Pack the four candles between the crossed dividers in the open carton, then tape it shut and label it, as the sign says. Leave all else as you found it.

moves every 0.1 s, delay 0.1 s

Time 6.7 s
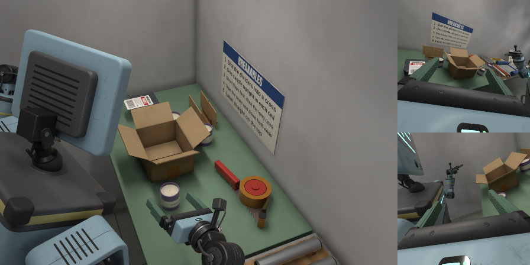C539 R482679406442507581577538552110e493722304 L383679541599507486487488402110e309733502

hold
L504499499500500499500
L510497498499500498500
L521493497499501496500
L531489495499502494500
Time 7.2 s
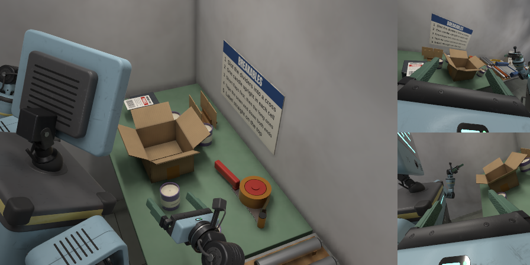C539 R482679406442507581577538552110e493722304 L386678540599505486487487402110e310733502

L542486493498502492500
L551483492497502490500
L555481491497503489500
L557481491498503489500
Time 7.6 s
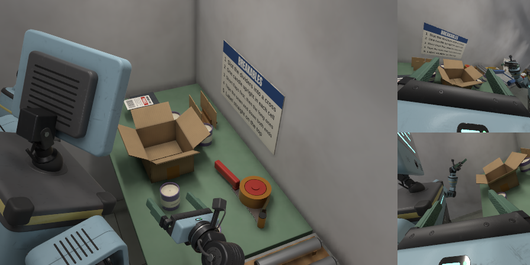C539 R482679406442507581577538552110e493722304 L406671537598492483482486403110e314731507

L557481491498502489500
L557480491497502488500e537498521
L556480492497502488500e546501520
L557481492497503489500e553502517
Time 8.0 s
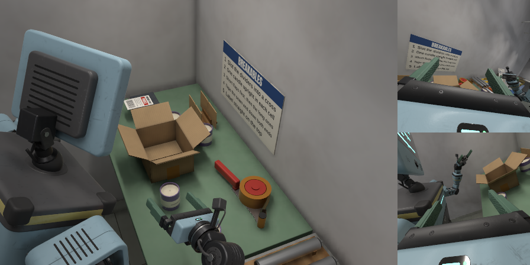C539 R482679406442507581577538552110e493722304 L430663533595476479476487404110e326729516

L552483493497503490500
L544484494497502491500
L533489495498501493500
L523492496499500495500
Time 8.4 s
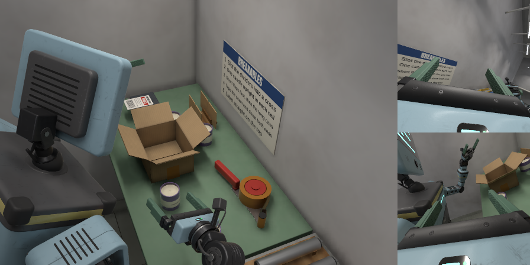C539 R482679406442507581577538552110e493722304 L451656530590462477470487405110e348729522

L513496498
L505498500500500499500
hold
hold
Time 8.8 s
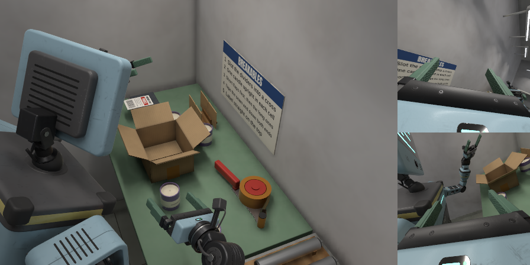C539 R482679406442507581577538552110e493722304 L456654530588459477469487406110e356730522

hold
R500496500 L499496500
R500490500e501494503 L499489499e497489501
R499483499e500489504 L499482499e497481500
R499478499e500483503 L499478499e497476500
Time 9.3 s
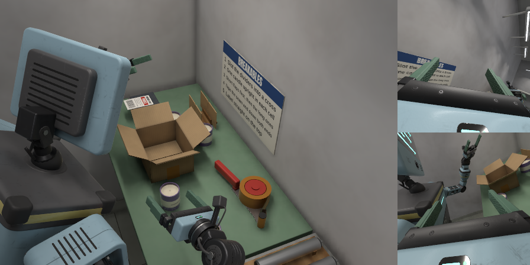C539 R482675406442507581577538552110e494720304 L456651529588459477469488406110e355728523

R500475500501500500500e502479502 L500475500500500500500e498474501
R500473500e503477502 L500472500e499472502
R500476500e502479502 L500475500e499475500
R500478500e501480502 L499479500500500500500e499478499
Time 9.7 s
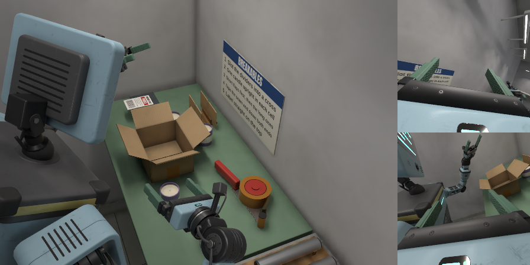C539 R482664406442506581577537552110e494712305 L456639529588459477469488406110e355716523

R500480500500500499500e500481501 L499480500e499479498
R500480500e499481501 L500479500e499478498
R500478500e498480501 L500477499e499476498
R500478499e498479500 L499477499e499476497
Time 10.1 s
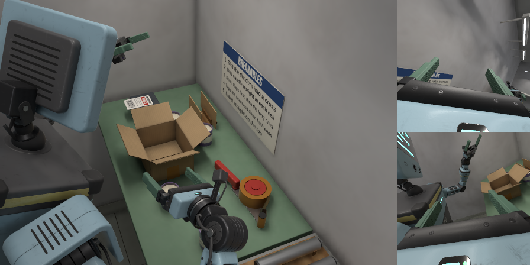C539 R482655406442507581577536552110e494703306 L455630529588459477469488406110e354707523

R499479499e498479500 L499479500501500500500e499477496
R499480500e497480500 L500479500e499477496
R500479500e497479500 L500479500500500499500e499476495
R500480500e496479500 L500480500e499477494
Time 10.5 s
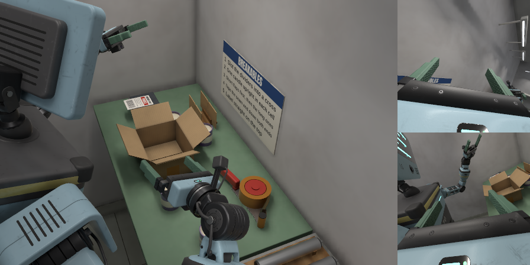C539 R482646405442507581577537552110e494694306 L455620529588459476469489405110e354696521

R500479500e496478500 L500480500e499476493
R500481500e495478500 L501482501500500501500e499476492
R501485501e493480499 L502486501e499478490
R502492502499500501500e493486499 L503494502499500501500e499484489
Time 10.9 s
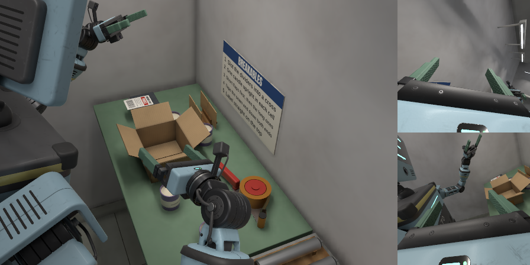C539 R482637405442507581577536552110e492685306 L455612529588458476469489406110e354686518

R502499502 L503503503
L502505502499500501500
L501502501
hold
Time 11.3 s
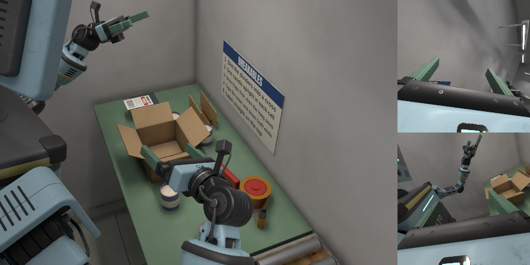C539 R483637406442507581576538552110e490681306 L456613530588459477469487406110e354683515

L499497499
R500499500
B501502498
B502506494
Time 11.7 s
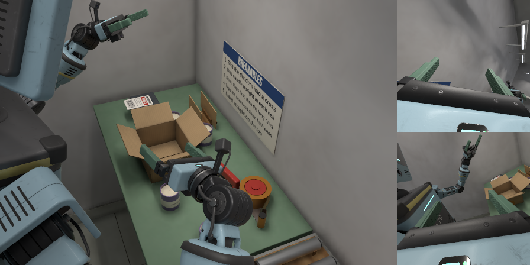C539 R482636406442507581577538552110e490681306 L456612530588459477469487406110e353683515

B504510488
B507515482
B509519477
B510523473
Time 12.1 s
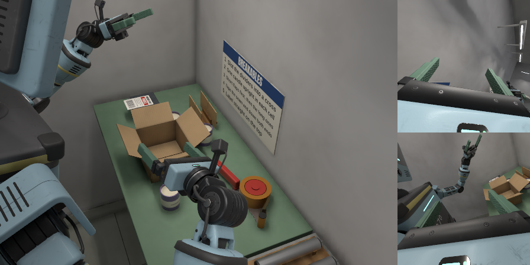C539 R481636407445507583579538549110e486681307 L460612531587459473465487407110e356682520

B512527469
B513530465
B514533462
B516535459
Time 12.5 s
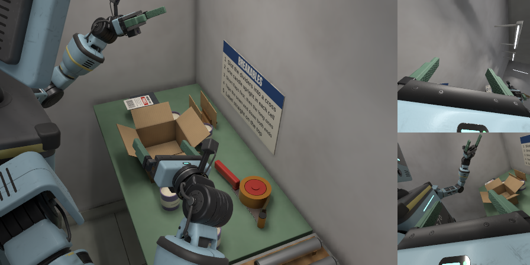C539 R478636410454507588583538541110e475681310 L470612536584459465456487411110e365682534

B517536457
B517537456
B517537456
B516536457
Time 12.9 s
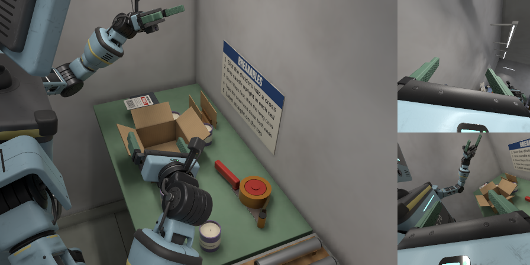C539 R476636414465507594588538530110e459681315 L483612540579459454445487417110e378682552

B516536457
B516535459
B515533462
B513530465
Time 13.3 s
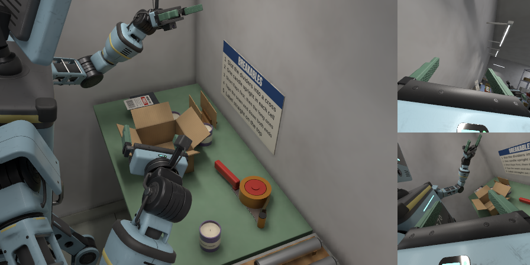C539 R473636420479507597591538517110e441681325 L498612544572459444434487426110e398682571

B512527468
B510523472
B509519477
B507515482
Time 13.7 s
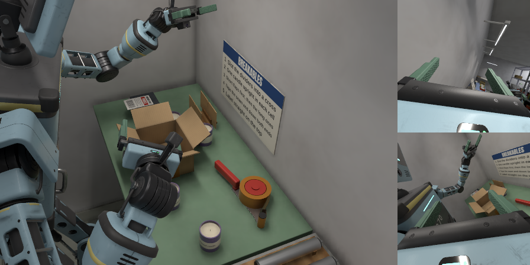C539 R472636422486507599592538510110e433681330 L506612544567459438429487431110e408682578

B505511487
B502507493
hold
hold
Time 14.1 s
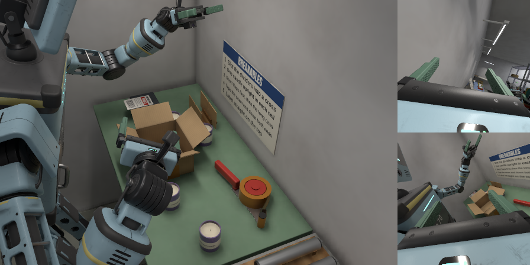C539 R471636424490507599592538507110e429681333 L510612544565459436426487434110e414682582

hold
hold
hold
hold
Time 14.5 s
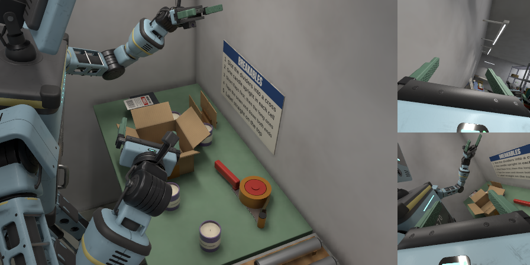C539 R471636424490507599592538507110e429681333 L510612544565459436426487433110e414682582

hold
hold
R500500500500500500460 L499507502503501502460
R500500500500500500460 L498516506507502504460
R500500500500500500460 L497528511513502507460
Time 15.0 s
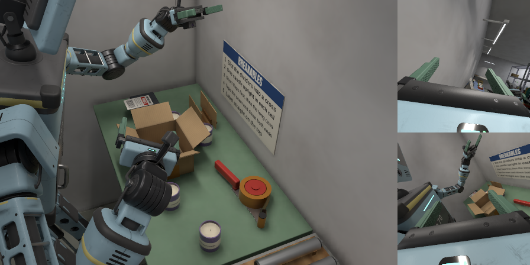C539 R471636424490507599592538507103e429681333 L510613544565461435426488434106e413682583

R500500500500500500460 L496538514518503509460
R500500500500500500466 L494549519523505512460
L493557522526506515472
L492560525528506516500
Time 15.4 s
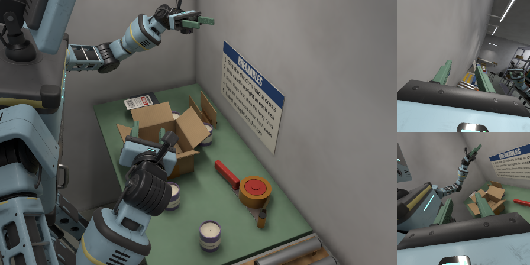C539 R471636424490507599592538507045e429681333 L508629550565487425424494435048e407677590

L492562526528506516500
L491561527528506515500
L491561527528506515500
L491560528528506516500
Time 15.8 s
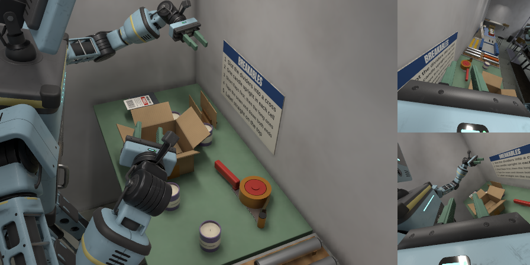C539 R471636424490507599592538507040e429681333 L504656561555533424419502442035e403669595

L490559529528506516500
L490559529528506515500
L489559530529506515500
L489558531529506516500
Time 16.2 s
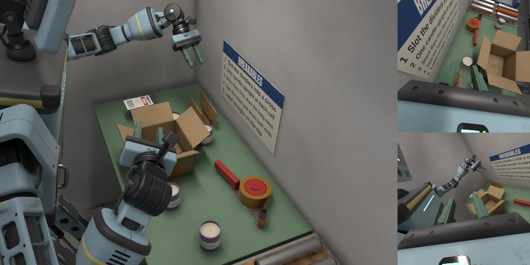C539 R471636424490507599592538507040e429681333 L499681574537572441413505451035e406664596

L489556531528506516500
L491549528524505513500
L493540523520504511500
L494529517515503508500
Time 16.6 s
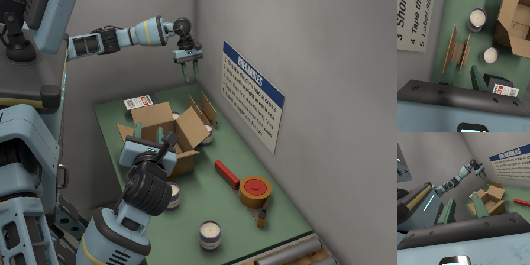C539 R471636424490507599592538507040e429681333 L495705587514595473408502461035e411663594

L496518511510502505500
L498508505505501502500
hold
L500500500
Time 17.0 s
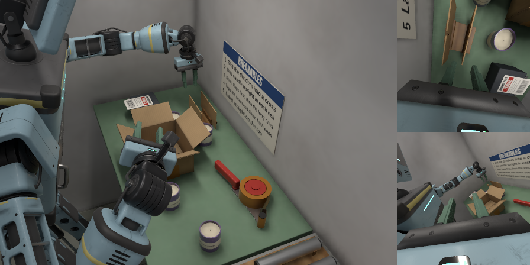C539 R471636424490507599592538507040e429681333 L492714592505599488407500464035e413664592

L500500500500500500500
L500501500
L501504499
L501509498
L502516496
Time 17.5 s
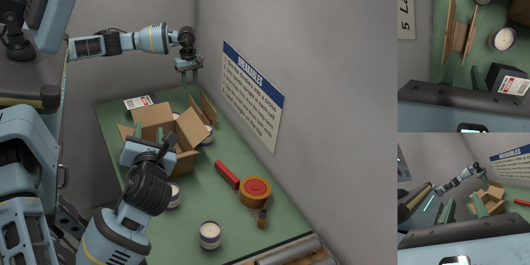C539 R471636424490507599592538507040e429681333 L493715592505599488407500464035e413664592

L503522494
L503527493500501500500
L503527493
L502525494
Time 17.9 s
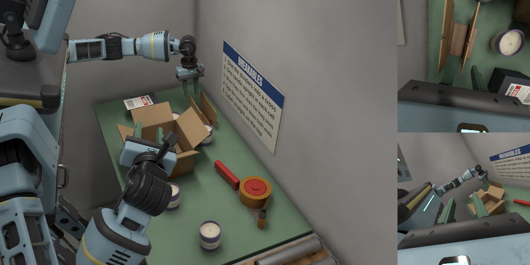C539 R471636424490507599592538507040e429681333 L494725590504599488406500465035e414668590

L502520495
L501514497
L501508499
hold
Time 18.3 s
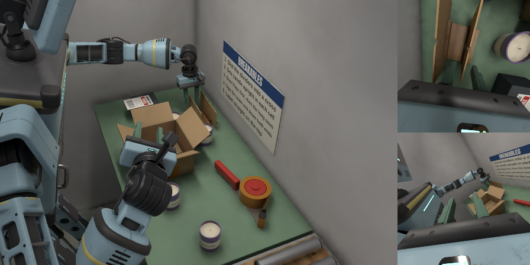C539 R471636424490507599592538507040e429681333 L494732588504599488406500465035e415671588

hold
L500500500
hold
L500500500500500500465
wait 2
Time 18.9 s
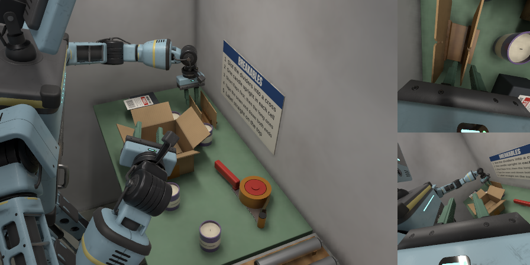C539 R471636424490507599592538507040e429681333 L494733588504599488406500465022e415671588

hold
hold
hold
R500500501 L500499500
R502502507500500499500 L500495500
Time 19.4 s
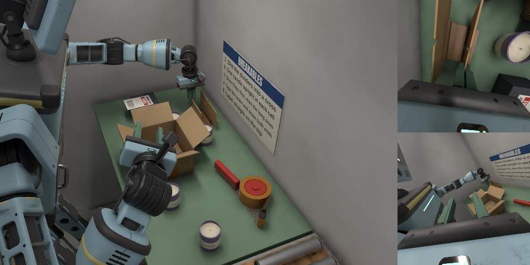C539 R471636424490507599592538507040e429681333 L494733588504599488406500465002e415671588

R505505515500500497500 L500490500
R509509526499499495500 L500482500
R512514537499499493500 L501475500
R516517547499500491500 L502466495497502498500
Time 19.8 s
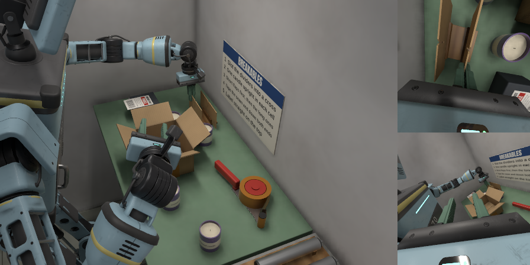C539 R474639432489508599594533508040e433681335 L494727588505599489406500465002e415670589

R518520554498500490500 L504460488494504496500
R519521557498500490500 L506457479490506493500
R520521558498500490500 L509455471485509490500
R520521559498499489500 L511454463481511487500
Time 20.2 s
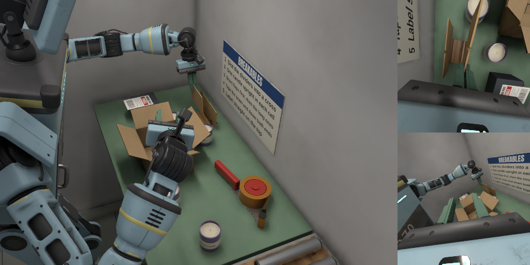C539 R483649458490512599598517508040e451686353 L497707579513596474404506473002e413664592

R519522558498499489500 L513453459479512485500
R519522558499500489500 L511458461480512486500
R520522559499500489500 L509464466482511488500
R520522559498500489500 L507475476487507492500
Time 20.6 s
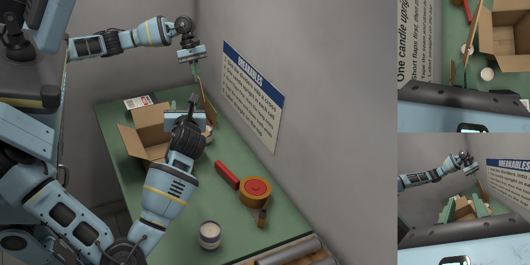C539 R490657480490515598599503510040e459689368 L502691565523582448403518485002e414664591

R520522559498500489500 L505483485492504495500
R520521559498500489500 L502491493496502497500
R520521556498500490500
R518519551498500491500
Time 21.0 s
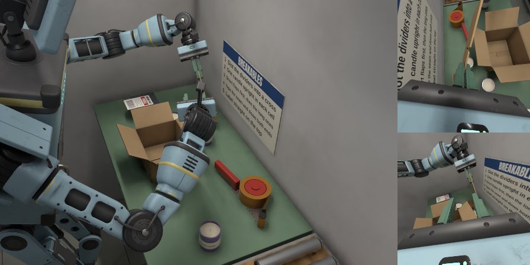C539 R498666505492519598599487511040e466689390 L503684559525574438403523488002e415665590

R515516542499500492500
R511512530499500494500
R507508519499501497500
R504504509500501498500
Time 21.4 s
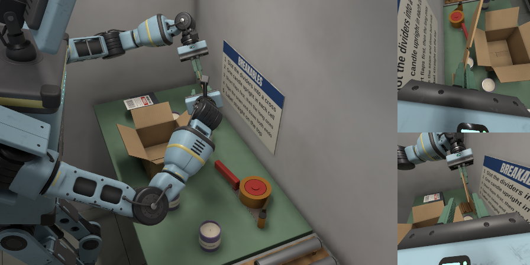C539 R504672521493522597597478512040e468686406 L503684559525574438403523488002e415665590

hold
R501500500500500500500
hold
R500500500
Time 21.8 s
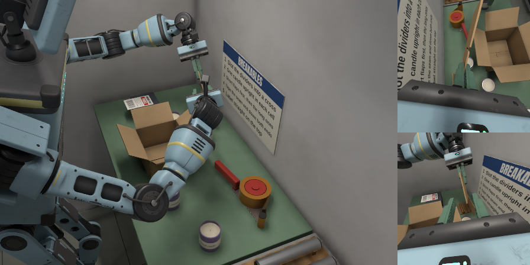C539 R505672523494522597597477511040e468686408 L503684559526574438403523488002e415665590

R499501501
R499501505
R499501511
R499501519500499499500
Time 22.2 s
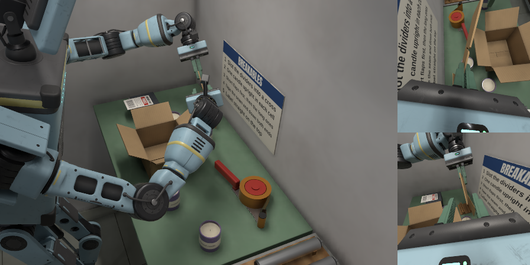C539 R504673525494522597597477512040e468686410 L503684559525574438403523488002e415665590

R499502526
R498503528500499499500
R498503524
R499502516
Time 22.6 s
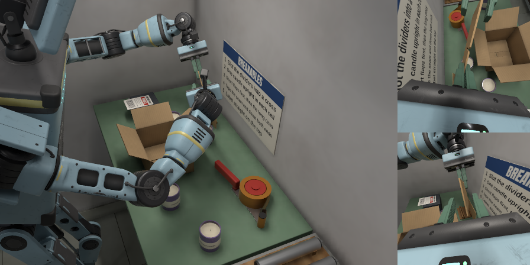C539 R504673535492522597596475513040e467683418 L503685559525574438403523488002e415665590

R499502509
R500501504
hold
R500500500500499500500
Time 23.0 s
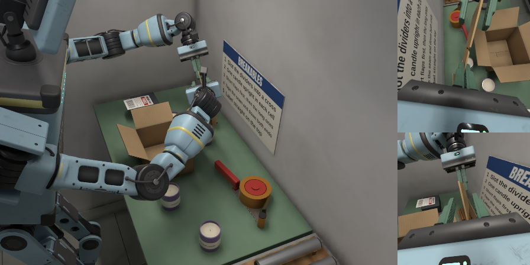C539 R503674539493522597596475513040e467682423 L503684559526574438403523488002e415665590

hold
hold
R500500500500500500460
hold
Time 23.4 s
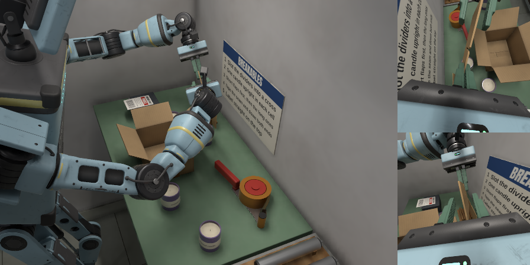C539 R503674539492522597596475514040e467682423 L503684559526574438403523488002e415665590

hold
hold
hold
hold
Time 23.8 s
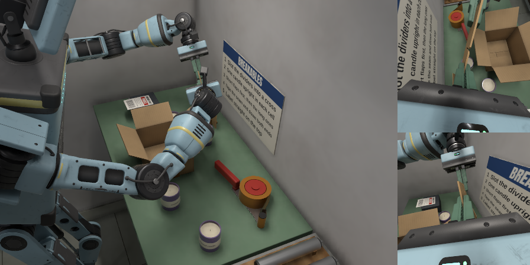C539 R504674539492522597596475513002e467682423 L503684559525574438403523488002e415665590

hold
hold
L501500500500500500533
hold
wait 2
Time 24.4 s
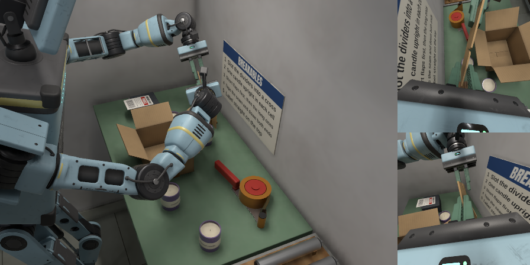C539 R503674539492522597596475514002e467682423 L503684559525574438403523488025e415665590

hold
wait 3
L499498501
L498496504
L497491508
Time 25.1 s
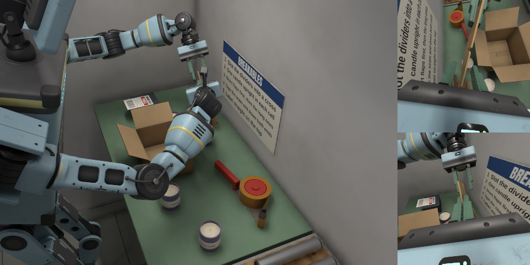C539 R503674539492522597596475514002e467682423 L503684559525574438403523488035e415665590

L495487512
R500499500499500498500 L495487518501499501500
R499499499499499495500 L496493523502498503500
R498498498499497490500e500500500 L499505527504496504500
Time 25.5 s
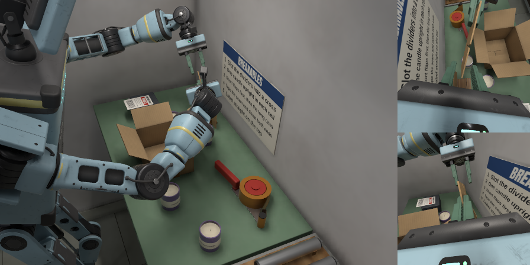C539 R503674539492523597596474514002e467682423 L501680564525575439403523488035e414662592

R497497497499496484500 L502520530506494506500
R496495497498494479500 L506532533508493508500
R496494496497493474500 L508543533509492510500
R495494495497492471500 L509548533510491511500
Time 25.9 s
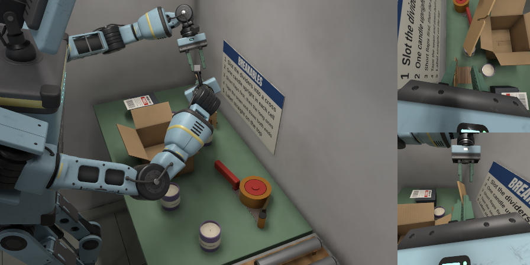C539 R502673537492526596587454520002e468681422 L502686577523581447403516482035e416660591

R495494494497492470500 L509548532510490510500
R495493494497491470500 L509543530509491509500
R495493494496492470500 L507536525508493507500
R495493495497492471500 L506526518506495505500
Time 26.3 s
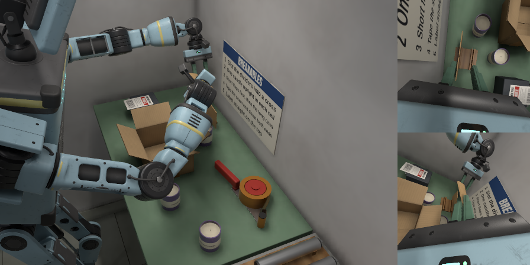C539 R500670535494534594556423532002e471677418 L506706591516591461405504471035e425660585

R496493495497492471500 L504518512504496504500
R496493495497492470500 L502510507
R495492495497492470500
R495492495497492470500 L500501501501500500500
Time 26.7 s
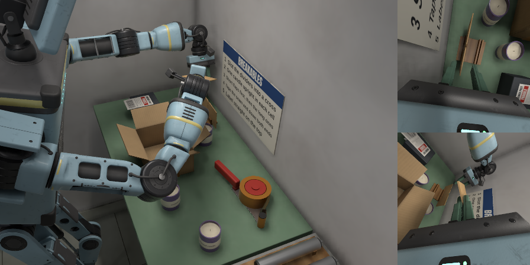C539 R498667533500540592513409540002e474673415 L507715596512594467406500465035e432658578

R495493495496491470500
R496493495496492470500
R496492495497492471500e504492492
R496492495497492471500e503493492
